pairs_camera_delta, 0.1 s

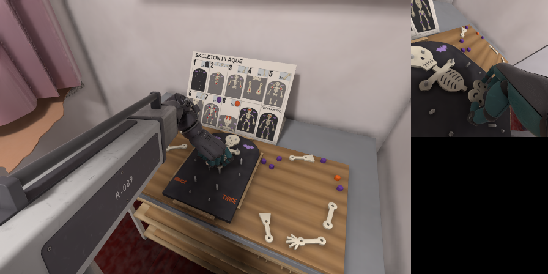R 32 87 750, 6 75 66, 89 25 -37, 26, tips 16 15 107, 16 80 108, 7 33 77, -8 30 70, -17 31 62. Base. Camera 1382, -6 -75 -66

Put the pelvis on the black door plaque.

position x=+0 y=+3 z=+0 rotation rx=-0.7 ry=+0.0 rz=+0.1 grip=-15 thumb thumb_x=+0 thumb_y=+3 thumb_z=-1 index index_x=+0 index_y=-3 index_z=-1 middle middle_x=+0 middle_y=+0 middle_z=+0 ring ring_x=+0 ring_y=+0 ring_z=-1 little little_x=+1 little_y=+0 little_z=+1 | base forward=+0 left=+0 turn_left=+0.0
